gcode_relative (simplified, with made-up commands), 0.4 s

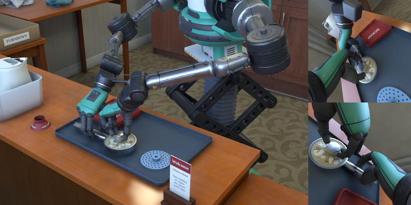R 524 161 25, 2 0 -100, 85 53 2, 19, tips 17 31 123, 25 65 124, 11 65 124, -10 42 56, -22 42 51. L 470 254 60, 0 1 -100, -43 90 1, 32, tips 15 -24 124, 24 -72 125, 6 -70 125, -10 -42 56, -22 -42 51. Base. Camera 725 1193 680, -32 -82 -47, -93 37 -1

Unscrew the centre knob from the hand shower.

T1 G91 G1 X0.0 Y0.0 Z0.0 A0.0 B0.0 C0.0 S4.4
T2 G91 G1 X0.9 Y-2.5 Z0.8 A0.0 B0.1 C-43.8 S39.5
T2 M100 (thumb) -0.1 1.6 0.0
T2 M100 (index) 0.0 0.1 0.0
T2 M100 (ring) 0.0 1.2 4.3
T2 M100 (little) -0.4 2.1 6.8
